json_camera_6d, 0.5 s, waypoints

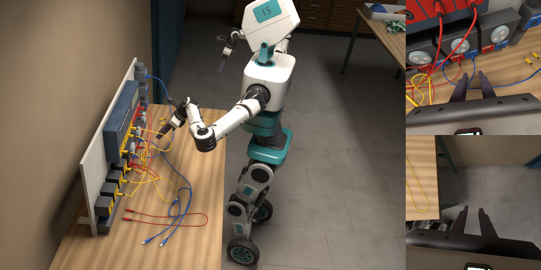R 117 -427 2417, -29 73 62, 26 -56 79, 32. L -219 -4 1918, -63 54 56, 23 -56 80, 32. Base. Camera 1274, 6 -80 -59
{"right": {"position": [0.117, -0.427, 2.417], "rotation": [-0.920, -0.390, 0.025, 0.259, -0.561, 0.786], "gripper": 0.032}, "left": {"position": [-0.219, -0.004, 1.918], "rotation": [-0.746, -0.626, -0.228, 0.228, -0.561, 0.796], "gripper": 0.032}, "base": [0.000, 0.000, 0.000]}

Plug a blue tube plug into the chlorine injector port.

{"right": {"position": [0.117, -0.428, 2.416], "rotation": [-0.920, -0.390, 0.024, 0.259, -0.562, 0.786], "gripper": 0.032}, "left": {"position": [-0.122, -0.005, 1.818], "rotation": [-0.648, -0.721, 0.245, 0.676, -0.397, 0.620], "gripper": 0.032}, "base": [0.000, 0.000, 0.000]}
